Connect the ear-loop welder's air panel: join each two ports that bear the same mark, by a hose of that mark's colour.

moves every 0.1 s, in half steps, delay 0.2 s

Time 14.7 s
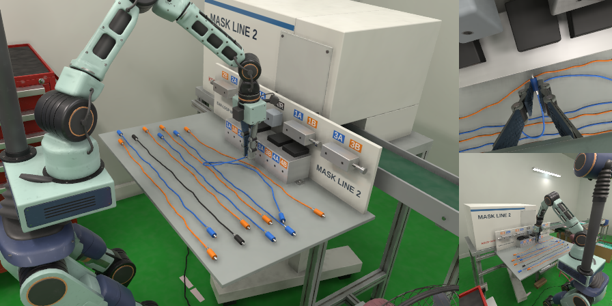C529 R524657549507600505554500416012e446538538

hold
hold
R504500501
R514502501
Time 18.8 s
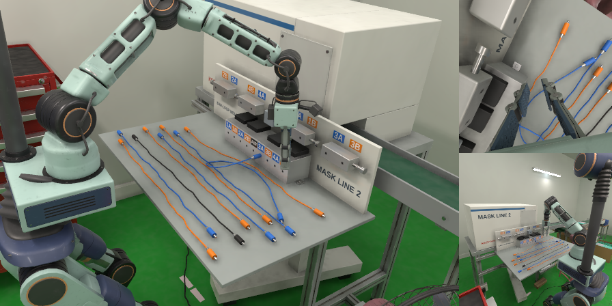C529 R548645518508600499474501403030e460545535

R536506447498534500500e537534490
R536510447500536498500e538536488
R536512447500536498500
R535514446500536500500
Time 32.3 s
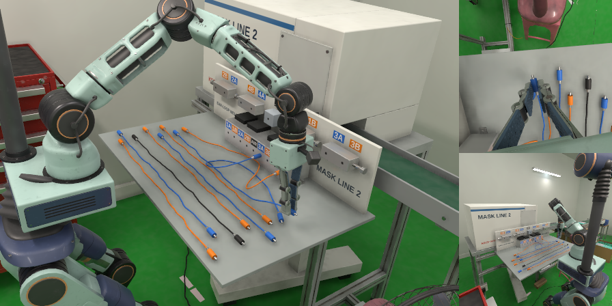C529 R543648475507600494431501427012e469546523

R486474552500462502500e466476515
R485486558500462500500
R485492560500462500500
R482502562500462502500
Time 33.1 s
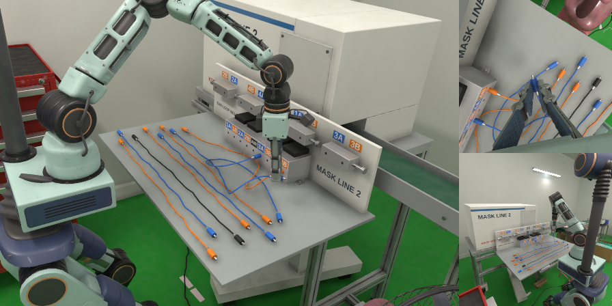C529 R537643499509600498480500402012e456537527

R481512566502462500500e481494512
R481512566500462500500e482496515
R483516566500462500500
R488520561500462500500
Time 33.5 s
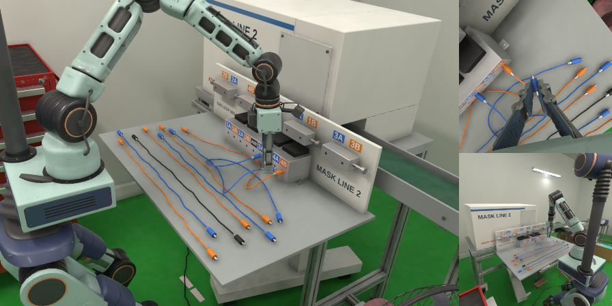C529 R532646515509600501513500401012e450534530

R496528556502464500500
R504534554502464500500
R508536547500466500500
R509532535500474500500
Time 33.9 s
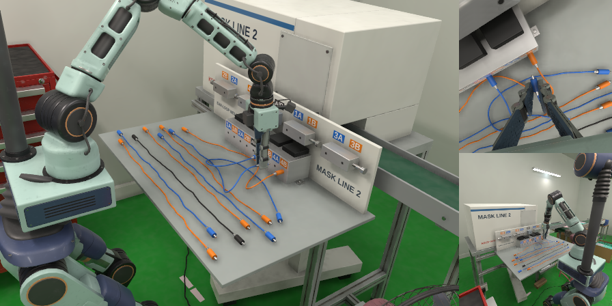C529 R531651528508600504540500408012e451536531

R507524524500482498500
R504512511500490498500
hold
hold
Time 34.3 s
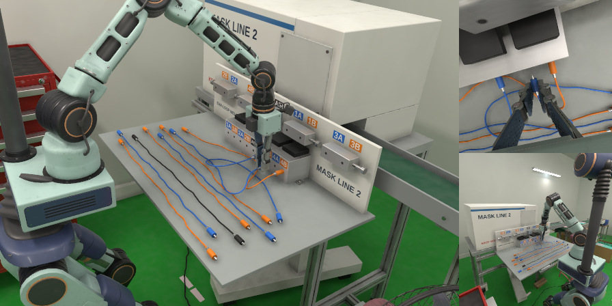C529 R533657533507600504553500415012e454539533

hold
R500500500
R506500499
R518502500
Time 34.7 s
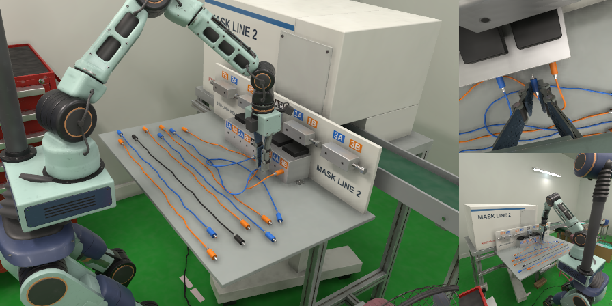C529 R533657533508600505553500415012e454539533

R524504501
R521502505
R520500511
R523496515503500497500
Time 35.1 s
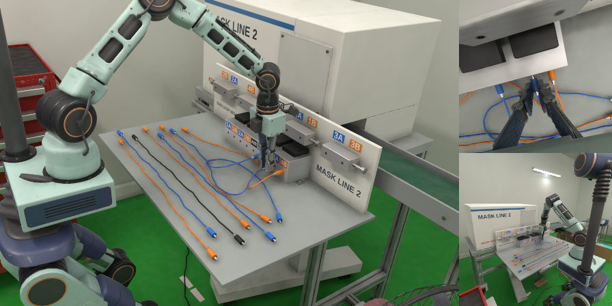C529 R537657534507600504553500415012e457541533

R529496519504500493500
R538494523504500491500
R539494525e505508505
R534494522506500491500e501504504
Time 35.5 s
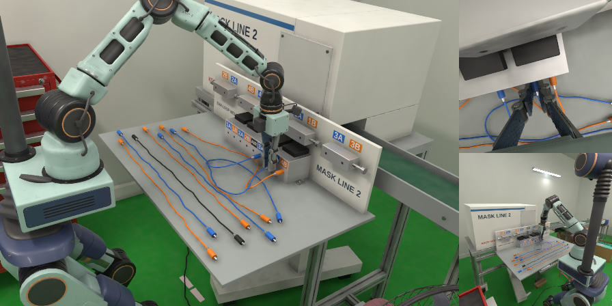C529 R539657535507600504553500415012e459543534

R527494516
R516496510504500493500
R505498503501500494500
R496500499498500498500
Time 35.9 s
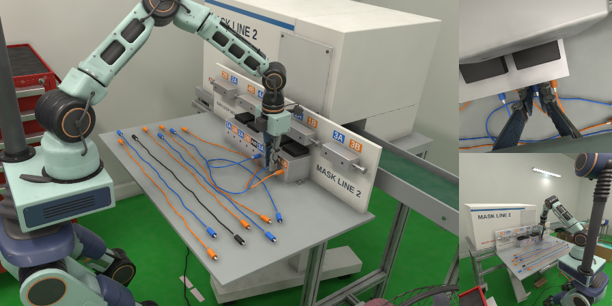C529 R539657535506600505553501415012e459544534

R493500496
hold
hold
R493500496500500502518
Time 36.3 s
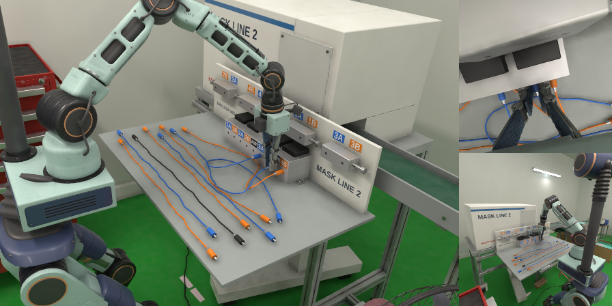C529 R539657535507600504553500415012e458543534

hold
hold
hold
R500496498
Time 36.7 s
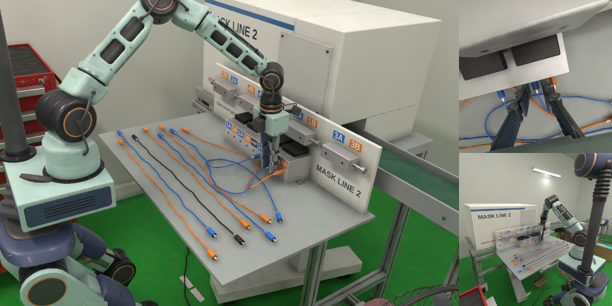C529 R538657535507600504553500415031e458543534

R500476498500496500500
R496456501500490498500
R476448517500482498500
R455452535500474500500
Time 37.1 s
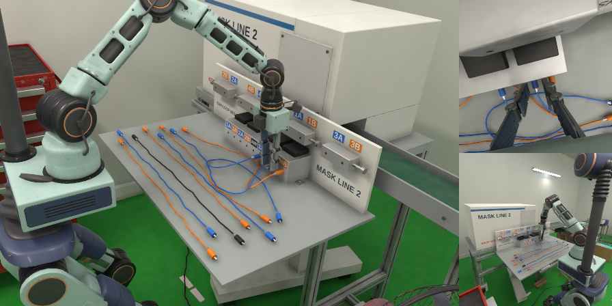C529 R538652535507600505556500417030e456540533

R437472552500468500500
R429492562500464500500
R426500564500464502500e454480506
R426500565500466502500
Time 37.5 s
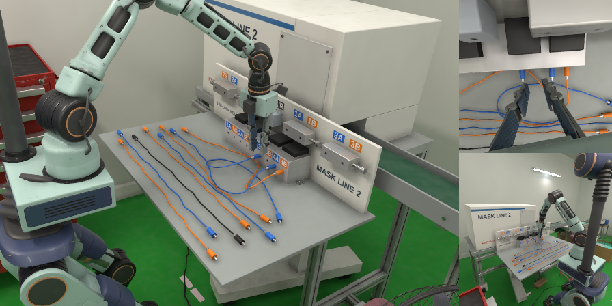C529 R527646543507600506571500430030e448534531

R424500565500464502500
R426500564500464500500
R426502565500464500500
R424500567500466502500
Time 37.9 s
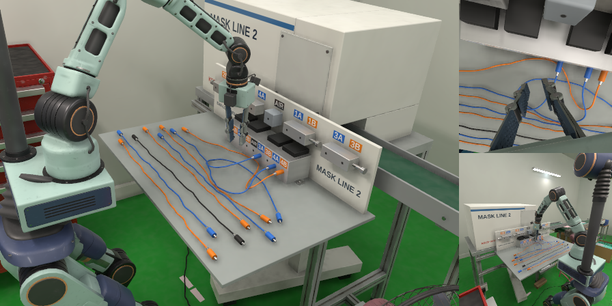C529 R511646557504600507588500452030e438529532

R426500565500466502500
R426500564502464500500e468494505
R424500565502464500500
R424500567500464502500
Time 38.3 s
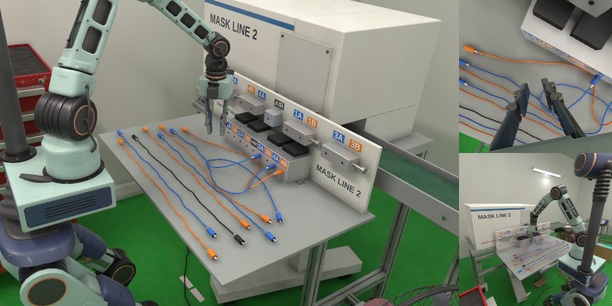C529 R493646573502600508598500481030e429526532

R426500564500466502500
R424502565500464500500
R424504565502464500500
R426506564500464500500
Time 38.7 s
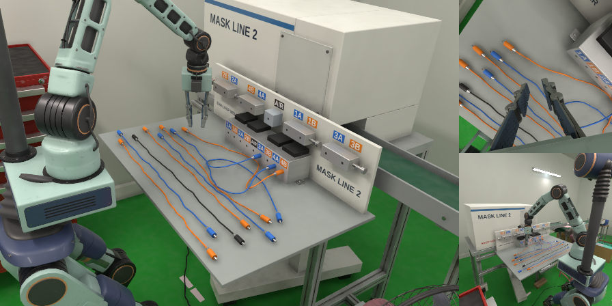C529 R476646588500600508600500508030e423526534

R426510564500466500500
R426514564502466502500e481514529
R429518562502466502500
R434520557500468500500
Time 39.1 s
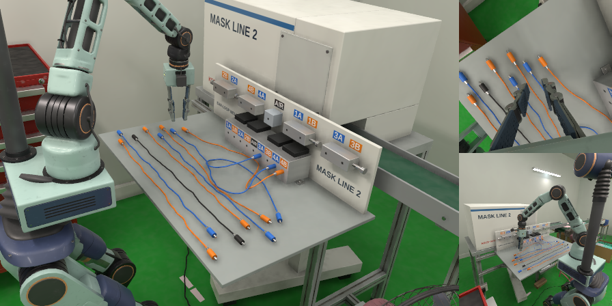C529 R460648602497600508594500535030e419528539

R447518544500474500500
R465512529502482500500
R484506515
R495502505
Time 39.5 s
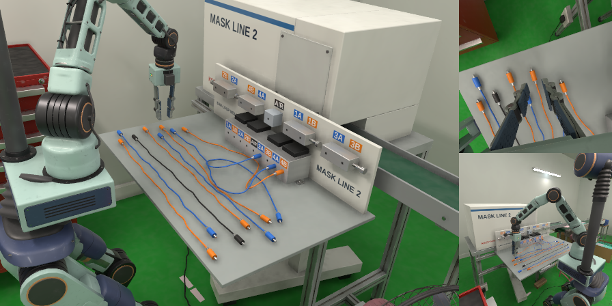C529 R448652612496600507585500552030e417532544

hold
hold
R500516498
R502534498500498500500
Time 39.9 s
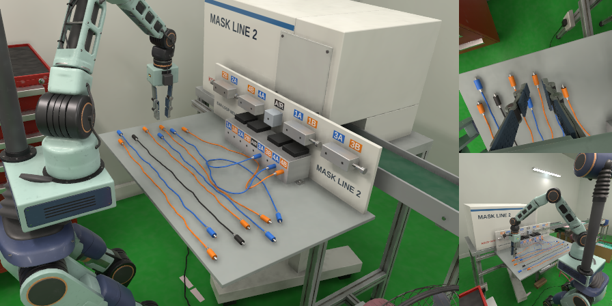C529 R448652613495600507585500553030e417532544

R502544498
R502544498
R500538498
R500528500
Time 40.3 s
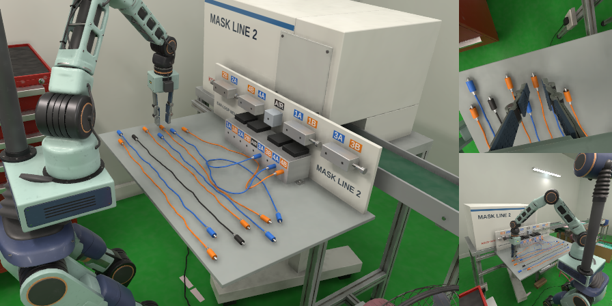C529 R448661612495600507584500554030e418535548

R500514500
hold
hold
R500500502500500500470
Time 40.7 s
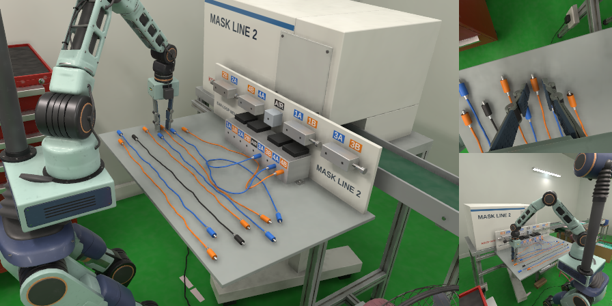C529 R448664612495600507584500554030e419537550

hold
R500500500
hold
hold
hold
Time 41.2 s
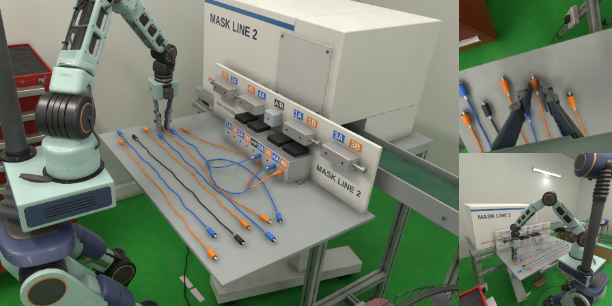C529 R448664612495600507584500554013e419537550

hold
hold
hold
hold
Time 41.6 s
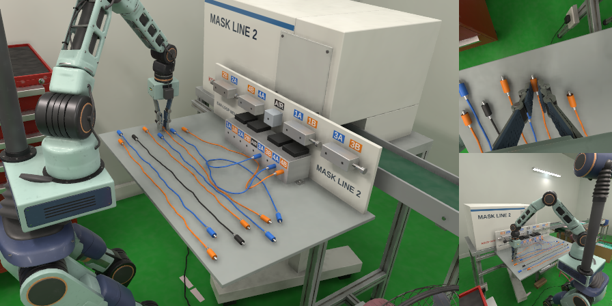C529 R448664612495600507584500554012e419537550

R502474500500506500500
R505446497500516500500
R514432491500526500500e480474471
R526438485500534500500
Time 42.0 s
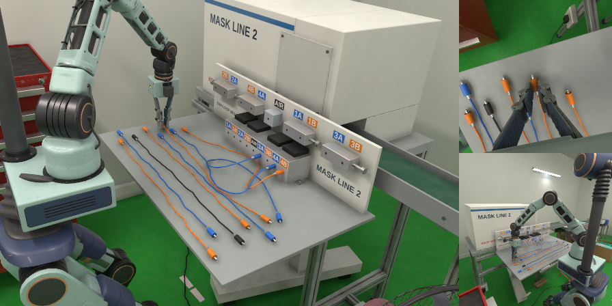C529 R449658612496600508587500549012e418534547

R535444481500536500500
R542450479498538500500
R542462477498538502500
R543474475500538502500
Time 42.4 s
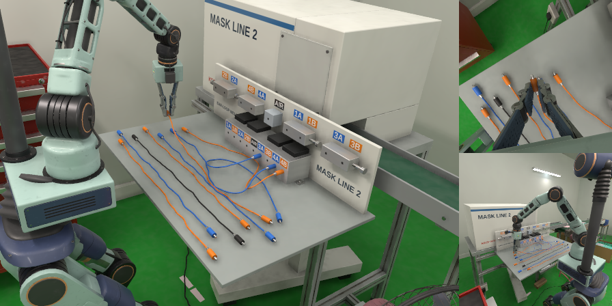C529 R456646608498600509597500523012e416529541

R545484471500538500500
R550492468500538500500
R551500466498536500500
R553506463498538500500
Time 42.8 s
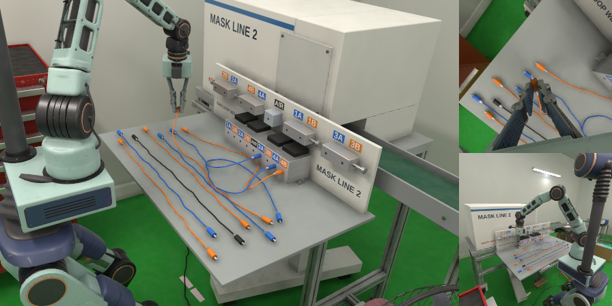C529 R466642602500600509600500494012e417527538

R551512462500538498500
R551512464500538498500e507504508
R553512463500538500500e508508512
R551514462500538500500
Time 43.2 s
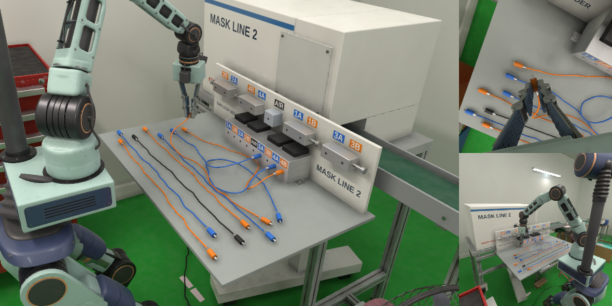C529 R477643594503600508594500466012e419528538

R553514463500538500500
R553514467500538500500
R551522472498536500500
R550528478498536498500
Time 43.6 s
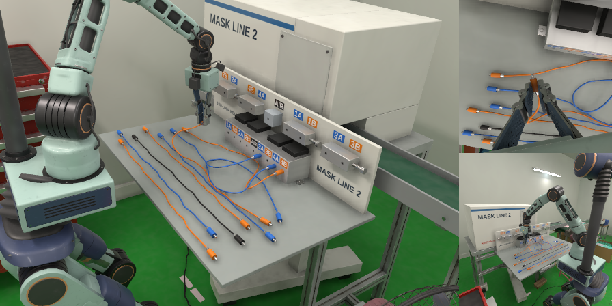C529 R489647586505600507580501440012e423530541

R549534484500536498500
R543536491502534500500
R536532496500526500500
R525522497500518498500
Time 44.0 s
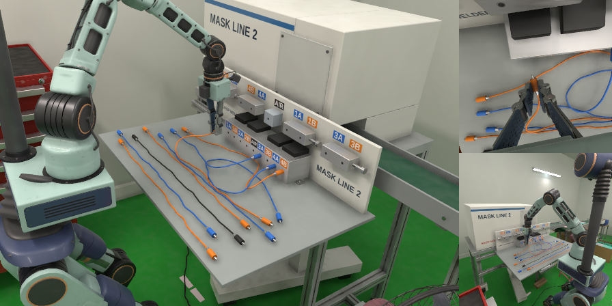C529 R498653582507600505563500422012e427534545

R511510498500510498500
hold
R500500500
hold
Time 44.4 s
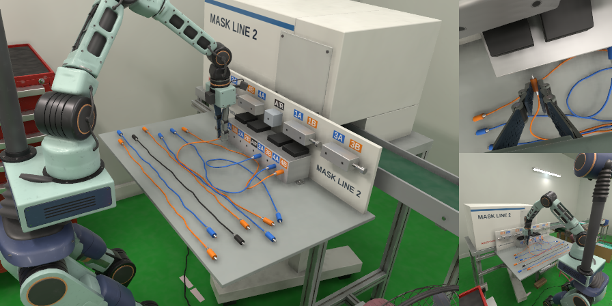C529 R502657582508600504553500415012e430539548

R502500498
R513502499
R523504497
R524502501
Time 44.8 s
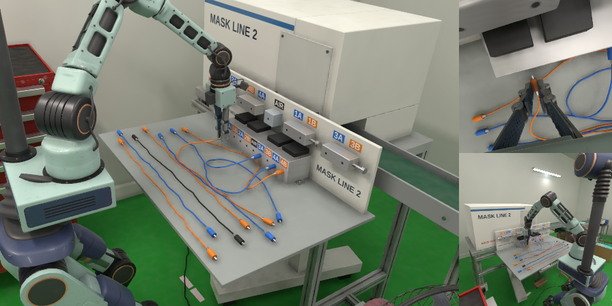C529 R503657581508600504553500415012e430539549

R521500509
R519498515502500498500
R525496516503500495500
R534496522506500493500
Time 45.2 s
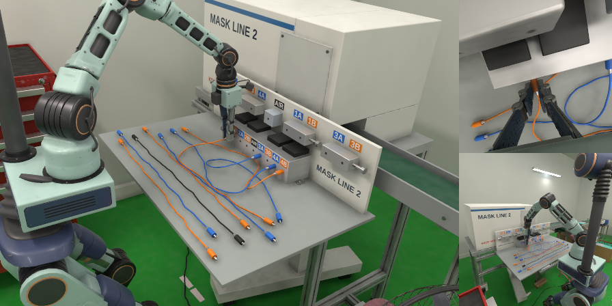C529 R507657582507600504553500415012e434541550

R539494525506500491500e505510507
R536494522
R531494519
R522496513506500491500
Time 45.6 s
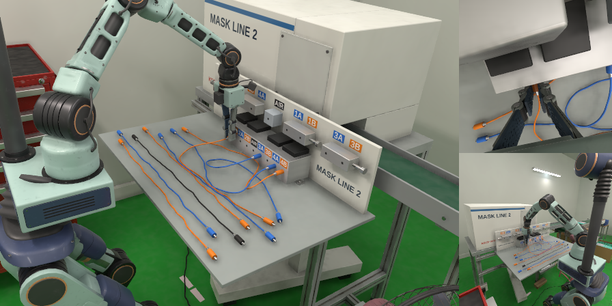C529 R509657583506600504553500415012e435544551

R511498507503500495500
R502500500503500497500
R495500497500500498500
R493500496
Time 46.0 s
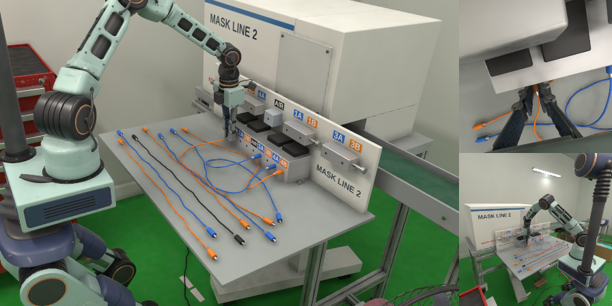C529 R509657583506600504553500416012e435543551

hold
hold
R495500495500500502518
hold
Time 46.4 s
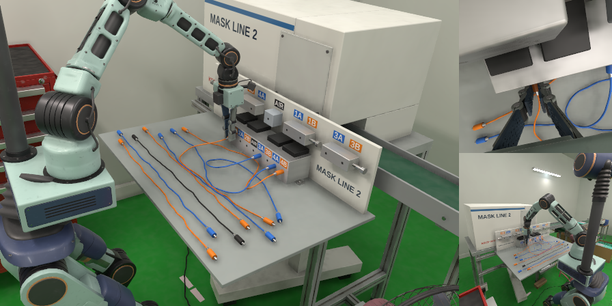C529 R509657583507600504553500415012e434542550

hold
hold
hold
hold
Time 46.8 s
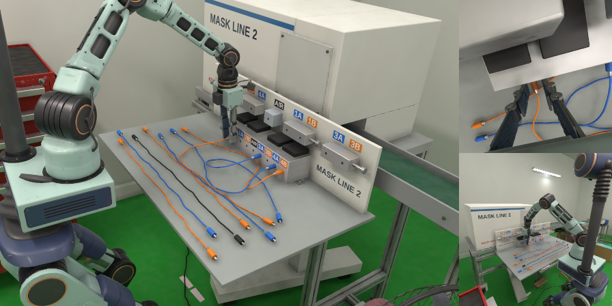C529 R508657582507600504553500416030e434542550

R498488502500502500500
R498464500500506500500
R500448484500514500500
R506448454500524498500
R512464429500530500500
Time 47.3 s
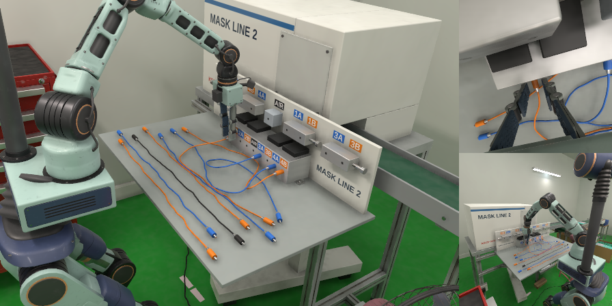C529 R508654583507600504552500414030e433540549

R518482412500534500500e497480477
R522496402500536500500e502486480
R520500402500536500500e508488481
R522500400498536500500
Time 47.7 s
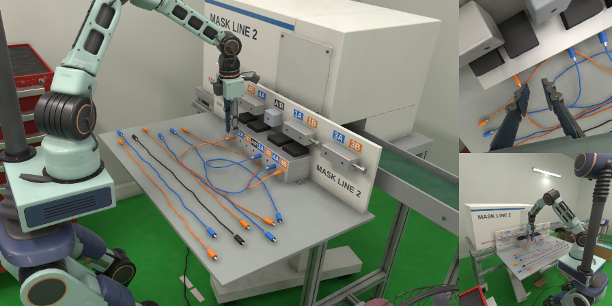C529 R510646568508600503532500405030e431534543

R522500402498536500500
R520500402500536502500
R520500400500536502500
R522500402498534500500
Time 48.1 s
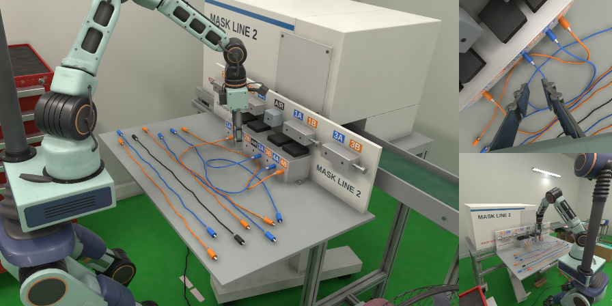C529 R514646547509600501505500400030e433532539

R519500404498534500500e523504491
R520500402500536500500e526506492
R520502402500536500500
R520500400498536500500
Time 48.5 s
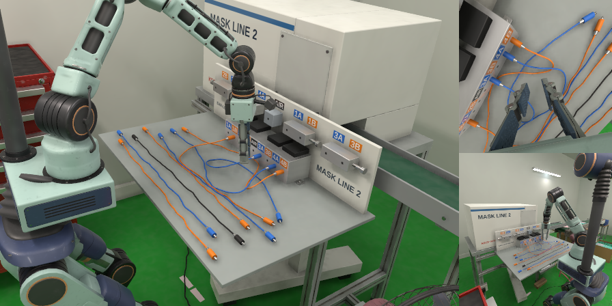C529 R519646525508600498478500402030e438531535

R520500400498536500500
R522502402498536500500
R522504402500536500500
R519508404500536500500e549524484
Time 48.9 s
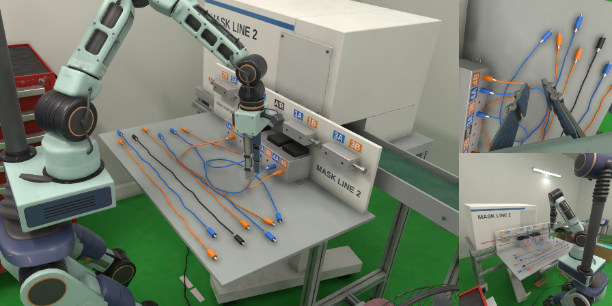C529 R524646500507600496449500414030e448533530

R520512402498536500500e553528485
R519516404498534500500e556530480
R521518406500534500500
R515518421500530500500
